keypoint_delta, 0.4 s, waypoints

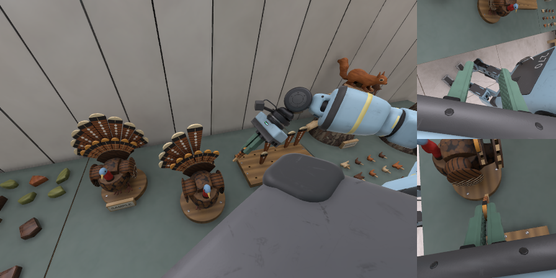R 129 384 381, -62 77 -18, -27 1 96, 5. L -356 173 -59, 54 71 45, 84 -48 -24, 37. Base. Head -40 42. Camera 583, 0 66 75, 100 0 0

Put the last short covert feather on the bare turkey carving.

R457502494476478499479478490 L500500501501500498501500498 B500500500
